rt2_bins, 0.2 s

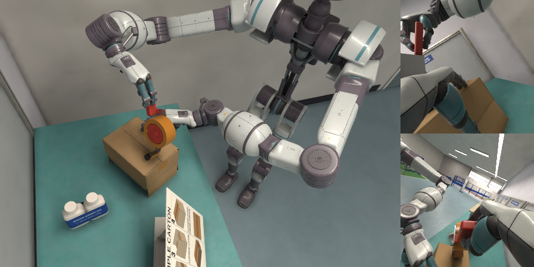R 631 -292 408, -1 34 -94, 28 90 32, 11, tips 22 42 152, 31 77 155, 5 70 152. L 566 -300 164, 44 -40 -81, -60 53 -59, 119, tips 22 13 152, 29 -123 155, 6 -130 154. Base. Camera 1120 205 1137, -54 -29 -79, -60 79 11

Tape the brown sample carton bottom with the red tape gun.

0 128 128 128 128 128 128 255 128 128 128 128 128 128 128 128 128 128 128 128 128 128 128 30 128 128 128 128 128 128 128 128 128 128 128 128
